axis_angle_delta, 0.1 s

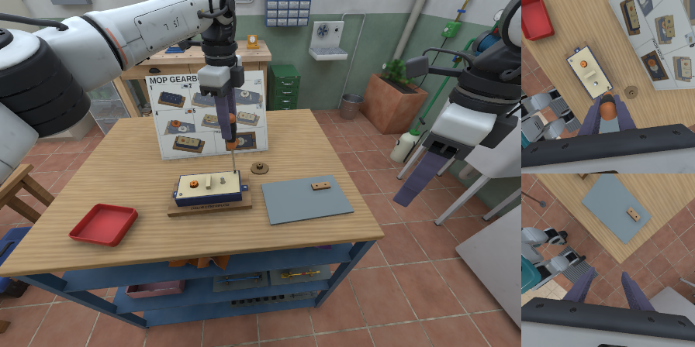R 410 -270 1089, 0 0 -100, 72 -70 0, 64. L 607 102 1081, 0 1 -100, 97 -23 0, 29. Camera 151 3 1371, 71 2 -70, 3 -100 0

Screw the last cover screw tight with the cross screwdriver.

right position: 0.0 0.0 0.0
left position: 0.1 0.0 -0.3; rotation: -0.01 0.01 -1.00 29.4; gripper: 0.0
